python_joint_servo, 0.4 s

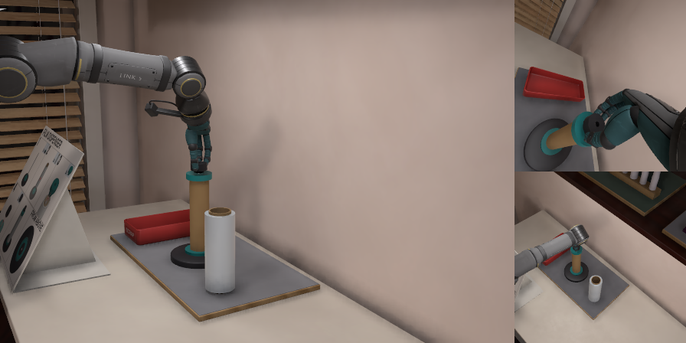R joints 24 57 32 47 4 59 -59, 655 -16 987, 0 -1 -100, 68 73 -1, 29, tips 12 17 104, 18 59 105, 3 58 105. Torso joints 554. Base. Camera 148 -1105 1241, 50 84 -22, 86 -51 1
arm.servo_j([0.421, 0.994, 0.554, 0.826, 0.077, 1.021, -1.034])
arm.gripper.move(0.029)
arm.move_thumb(0.012, 0.017, 0.104)
arm.move_index(0.018, 0.059, 0.105)
arm.move_middle(0.003, 0.058, 0.105)
torso.move(0.554)
base.move(0.000, 0.000, 0.000)

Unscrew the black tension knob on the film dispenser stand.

arm.servo_j([0.435, 0.890, 0.511, 1.006, 0.087, 0.847, -0.866])
arm.gripper.move(0.033)
arm.move_thumb(0.012, 0.016, 0.104)
arm.move_index(0.019, 0.063, 0.105)
arm.move_middle(0.003, 0.062, 0.105)
